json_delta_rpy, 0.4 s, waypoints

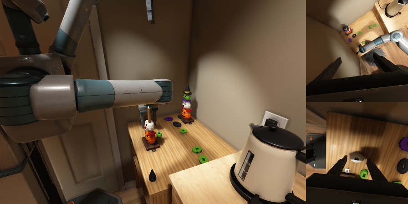R 553 152 42, 0 0 -100, 100 -7 0, 78. L 612 182 713, 6 -3 -100, -48 -88 0, 128. Base. Camera 253 -659 577, 36 85 -38, 92 -40 -3

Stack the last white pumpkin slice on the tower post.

{"right": {"position": {"x": 0.0, "y": -0.2, "z": -22.9}, "rotation": {"roll": -0.1, "pitch": 0.1, "yaw": 0.2}}, "left": {"position": {"x": 0.2, "y": -0.3, "z": 0.0}, "rotation": {"roll": 0.1, "pitch": 0.1, "yaw": 0.0}}, "base": {"forward": -0.1, "left": 0.0, "turn_left": 0.0}}
